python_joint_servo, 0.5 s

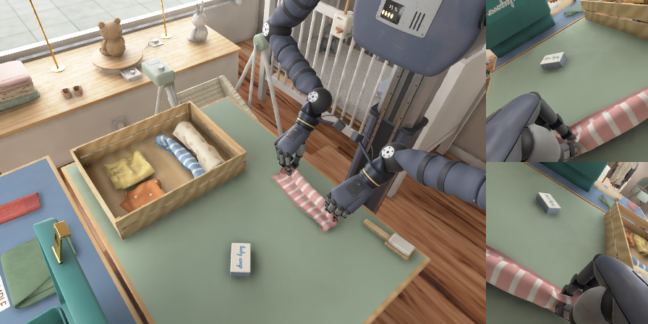R joints 1 37 -70 115 -27 -67 91, 294 -89 847, 5 15 -99, 99 -9 4, 0, tips 16 38 125, 18 54 127, 7 45 63, -10 43 56, -22 42 51. L joints 42 39 -115 114 -18 -65 117, 310 77 847, 1 -21 -98, -100 9 -3, 0, tips 13 -37 125, 17 -50 125, 6 -45 63, -10 -43 56, -22 -42 51. Torso joints 879. Base. Camera 870 332 1604, -46 -51 -72, -77 64 3
right.servo_j([0.009, 0.646, -1.219, 2.015, -0.467, -1.176, 1.590])
right.gripper.move(0.000)
right.move_thumb(0.016, 0.038, 0.125)
right.move_index(0.018, 0.054, 0.127)
right.move_middle(0.007, 0.045, 0.063)
right.move_ring(-0.010, 0.043, 0.056)
right.move_little(-0.022, 0.042, 0.051)
left.servo_j([0.726, 0.674, -2.000, 1.991, -0.310, -1.141, 2.043])
left.gripper.move(0.000)
left.move_thumb(0.013, -0.037, 0.125)
left.move_index(0.017, -0.050, 0.125)
left.move_middle(0.006, -0.045, 0.063)
left.move_ring(-0.010, -0.043, 0.056)
left.move_little(-0.022, -0.042, 0.051)
torso.move(0.879)
base.move(0.000, 0.000, 0.000)

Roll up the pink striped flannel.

right.servo_j([0.105, 0.644, -1.161, 2.003, -0.001, -1.223, 1.427])
right.move_thumb(0.017, 0.056, 0.118)
right.move_index(0.019, 0.035, 0.119)
right.move_middle(0.007, 0.044, 0.063)
right.move_little(-0.021, 0.042, 0.051)
left.servo_j([0.854, 0.651, -1.996, 1.962, 0.162, -1.009, 1.897])
left.move_thumb(0.016, -0.056, 0.118)
left.move_index(0.020, -0.034, 0.118)
left.move_middle(0.006, -0.045, 0.062)
left.move_ring(-0.010, -0.043, 0.055)
left.move_little(-0.021, -0.041, 0.051)
